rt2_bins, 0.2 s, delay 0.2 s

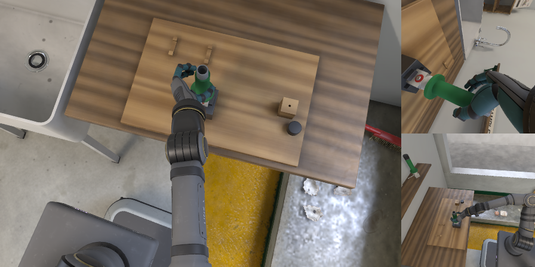R 541 -78 201, 74 -33 -58, 41 91 1, 47, tips 12 9 105, 20 69 106, 6 69 105. Base. Camera 259 -181 961, 22 8 -97, 35 -94 0

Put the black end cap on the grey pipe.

0 109 122 119 128 131 148 100 128 128 128 128 128 128 128 128 128 128 128 128
